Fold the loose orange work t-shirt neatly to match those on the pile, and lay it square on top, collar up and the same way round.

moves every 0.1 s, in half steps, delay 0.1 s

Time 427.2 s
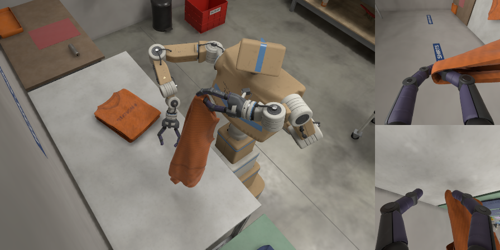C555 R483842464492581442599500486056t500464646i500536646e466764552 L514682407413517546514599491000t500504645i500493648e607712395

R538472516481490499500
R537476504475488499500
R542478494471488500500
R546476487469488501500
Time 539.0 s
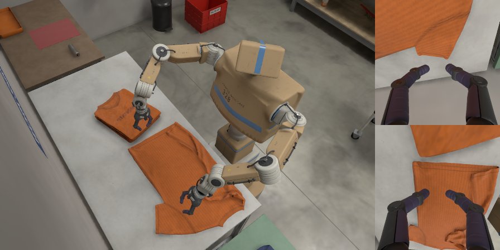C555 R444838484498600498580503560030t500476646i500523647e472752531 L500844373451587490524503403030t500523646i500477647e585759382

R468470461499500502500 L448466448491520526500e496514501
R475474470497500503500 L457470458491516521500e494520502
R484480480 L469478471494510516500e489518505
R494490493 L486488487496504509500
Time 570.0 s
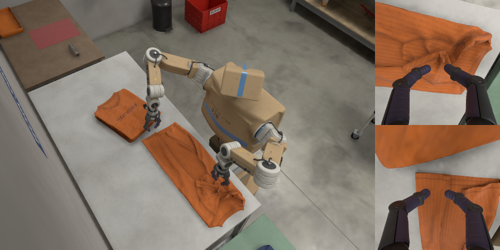C555 R456864501492600494580510560027t500478646i500521647e458777555 L549861416500600499575499434024t500521646i500480647e585769383

R509498487 B498493500
R508496485 B498492500
R510496485 B498491500
R512498482 B498490500
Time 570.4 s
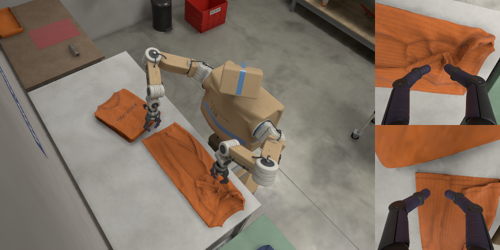C555 R456864501492600494580510560027t500478646i500521647e457777555 L548861419500600499575499434024t500521646i500480647e584769386

R511498480 B497489500
R510498478 B497488500
R512498478 B497487500
R514498475 B497486500
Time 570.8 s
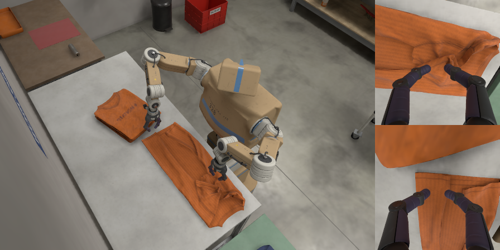C555 R456864500492600494580510560027t500478646i500521647e456777554 L546861424500600499575499434024t500521646i500480647e582769391

R514496475 B497486500
R513496473 B497485500
R515498471 B496485500
R515498473 B496485500
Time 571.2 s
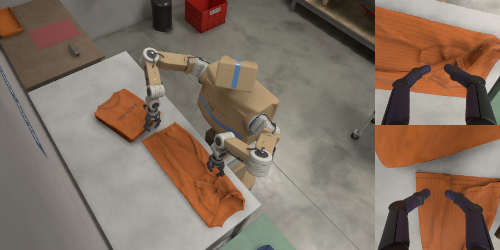C555 R456864500492600495580510560027t500478646i500521647e454777554 L543861430500600499575499434024t500521646i500480647e579769397

R517496470 B496484500
R516498468 B496483500
R515498471 B496483500
R515498471 B496483500
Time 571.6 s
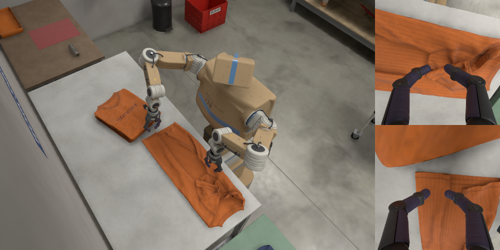C555 R456864500492600495580510560027t500478646i500521647e453777554 L540861436500600499575499434024t500521646i500480647e576769403

R516498468 B496482500
R517498470 B496483500
R517496470 B496483500
R516496468e517496466 B496483500
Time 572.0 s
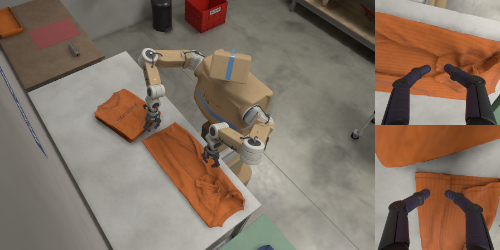C555 R456864500492600495580510560027t500478646i500521647e453777554 L537861443500600499575499434024t500521646i500480647e573769410

R515498471 B496483500
R515498471 B496484500
R515498473 B497484500
R515496471 B497484500
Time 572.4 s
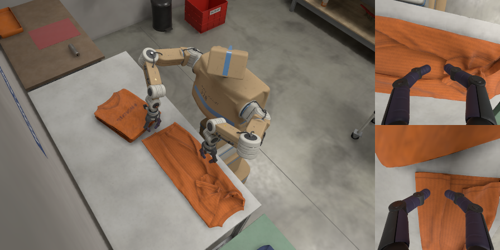C555 R456864500492600495580510560027t500478646i500521647e453777554 L534861450500600499575499434024t500521646i500480647e570769417

R513498473 B496485500
R514498475 B496486500
R514496477 B497486500
R510496478 B497487500
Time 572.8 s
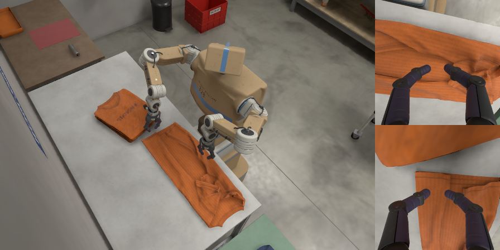C555 R456864500492600495580510560027t500478646i500521647e454777554 L532861456500600499575499434024t500521646i500480647e568769423

R510498478 B497487500
R512498482 B498488500
R510498483 B498489500
R508498483 B497491500
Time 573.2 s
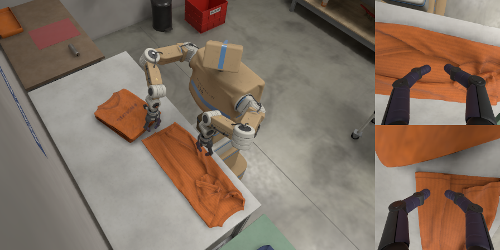C555 R456864500492600495580510560027t500478646i500521647e455778555 L530861460500600499575499434024t500521646i500480647e566769427

R509498487 B498492500
R509498489 B498492501
R507498490 B498493501
R506496492 B499495500
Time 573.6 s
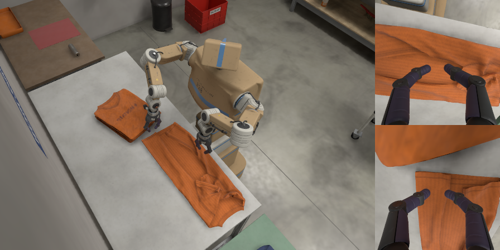C555 R456864500492600495580510560027t500478646i500521647e456778555 L529861464500600499575499434024t500521646i500480647e565769431

R505496495 B499496500
R503498495 B499496500
hold
hold
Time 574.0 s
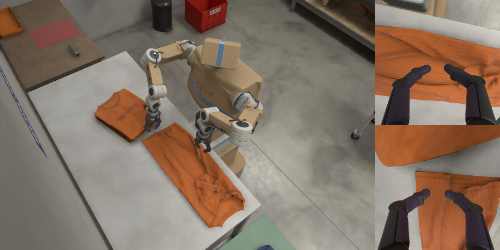C555 R456864500492600494580510560027t500478646i500521647e456779555 L528861465500600499575499434024t500521646i500480647e564769432

hold
R501498502t500497500i500503500 L496498509501506502500t500504500i500497500
R498498501498500499500 L489496520501514502500i500496500
R494498500t500498500 L481496528501524502500i500497500
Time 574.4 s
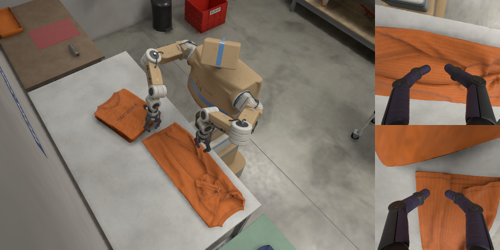C555 R456864499493600494580510560031t500476646i500523647e456779555 L526861467499600500571500429030t500524646i500477647e563769433

R491498498497500497500 L476496534503530503500
R493498498497500497500 L475498536503532503500
R493498498497500497500 L475498536504532505500
R493498498497500497500 L477496536504532505500
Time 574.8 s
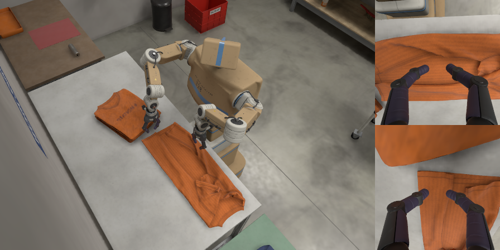C555 R454864499495600492580509560032t500475646i500524647e455779556 L522861473497600502555503416031t500524646i500476647e557769436

R495498497497500497500 L477496536504534505500
R493498498497500497500 L477498536503534503500
R493500498497500497500 L477498536503534503500
R493500498497498497500 L478498533504532505500
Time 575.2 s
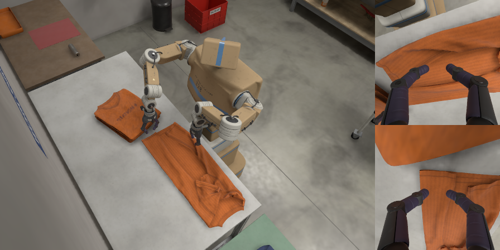C555 R453865497497599490580508560032t500475646i500524647e454780557 L516861480496600505532506406031t500524646i500476647e552769439

R493500498 L478498533504532505500e480498516
R495500497497500497500 L478496533504534505500
R495500497495500497500 L480496533504534505500
R493498498495500497500 L480498533504532505500
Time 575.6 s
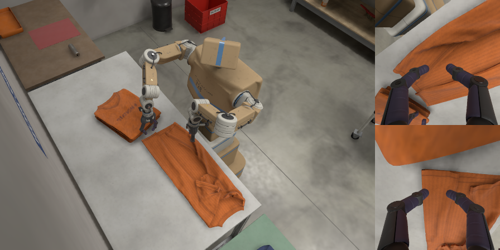C555 R451865496500599488580508560032t500475646i500524647e453781557 L511861488494599510505510401031t500524646i500476647e547769442

R493498498497500497500 L482498532503532503500
R495500497497500497500 L482498532502532506500
R495500495 L482498532502532506500
R495500495499500496500 L483498530502532506500
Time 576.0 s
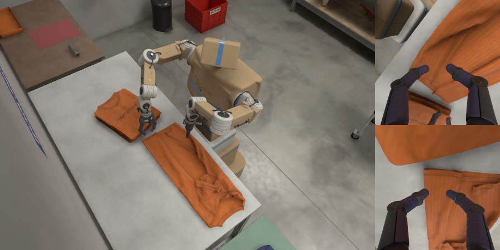C555 R449866495502599486580507560032t500475646i500524647e453782557 L507861494493599513481511402031t500524646i500476647e543770446

R495502497499500496500 L485500529500532508500
R495502497499500496500 L484502532501532510500
R495502497497500497500 L484504532500532508500
R495502495 L485508529500532508500
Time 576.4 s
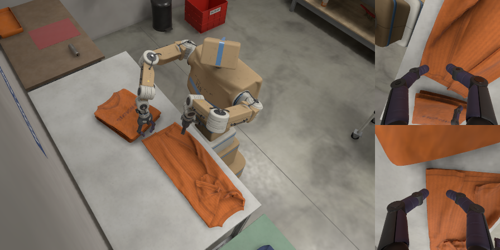C555 R448867493505599485580505560032t500475646i500524647e453784557 L503862500491598515458510410031t500524646i500476647e539771450

R495504497499500496500 L485508529500532508500
R495504495 L485510529500532508500e484506517
R495504495499500496500 L485510527500532508500e486504516
R497504497 L485512529502532508500
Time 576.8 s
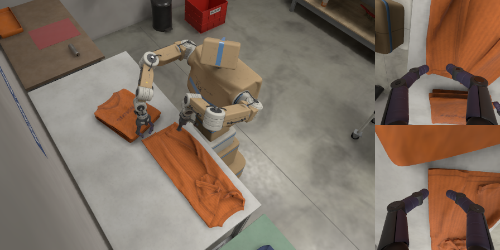C555 R446868492508599485580503560032t500475646i500524647e454785555 L499864506489598518437507423031t500524646i500476647e536772453

R495506497499500496500 L487512529502532508500
R495506497499500496500 L487514529500532508500
R495506495497500497500 L489514526500534508500
R497506497 L489514526501532510500
